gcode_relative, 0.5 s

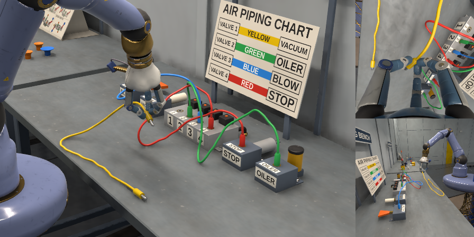R 439 181 152, 14 23 -96, 93 31 21, 7, tips 0 -14 145, 8 8 143, -3 9 142. Base. Camera 272 -1147 714, 17 90 -40, 98 -18 1

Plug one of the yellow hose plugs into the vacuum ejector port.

G91 G1 X-5.0 Y111.7 Z35.7 A17.9 B1.0 C-6.4 S29.6
